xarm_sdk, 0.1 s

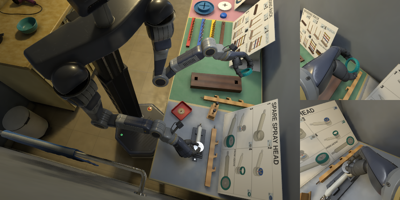R 504 33 75, 35 68 -64, 89 -46 0, 0, tips 16 36 125, 16 57 126, 7 44 65, -10 42 58, -22 41 52. L 437 448 232, 76 -6 -64, -8 -100 0, 52, tips 16 -12 124, 23 -79 126, 6 -80 125, -10 -43 56, -22 -42 51. Base. Camera 531 -224 1009, -37 26 -89, 69 72 -8
right.set_servo_cartesian([504.2, 33.5, 74.8, -179.8, -49.9, 62.7])
right.set_gripper_position(0)
right.move_thumb(16.2, 36.4, 124.6)
right.move_index(16.2, 57.2, 125.9)
right.move_middle(6.8, 43.9, 65.3)
right.move_ring(-10.3, 42.0, 58.1)
right.move_little(-21.6, 40.7, 52.5)
left.set_servo_cartesian([437.1, 447.6, 232.2, -179.9, -49.8, -4.7])
left.set_gripper_position(460)
left.move_thumb(15.6, -12.3, 124.2)
left.move_index(23.2, -79.0, 125.7)
left.move_middle(6.4, -79.7, 125.3)
left.move_ring(-10.2, -42.7, 56.0)
left.move_little(-22.0, -41.9, 50.6)
base.move(0.0, 0.0, 0.0)

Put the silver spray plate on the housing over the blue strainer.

right.set_servo_cartesian([504.0, 32.1, 72.1, -179.7, -49.9, 62.7])
right.move_thumb(16.9, 41.5, 123.3)
right.move_index(17.0, 51.8, 124.4)
right.move_middle(6.8, 44.3, 66.6)
right.move_ring(-10.3, 42.0, 59.0)
right.move_little(-21.5, 40.7, 53.4)
left.set_servo_cartesian([437.6, 447.5, 232.1, -179.9, -49.8, -4.7])
left.set_gripper_position(330)
left.move_thumb(16.3, -31.0, 121.4)
left.move_index(21.8, -69.2, 124.2)
left.move_middle(6.7, -70.9, 123.1)
left.move_ring(-10.6, -42.2, 55.9)
left.move_little(-21.4, -41.1, 51.0)
base.move(0.1, 0.0, 0.0)
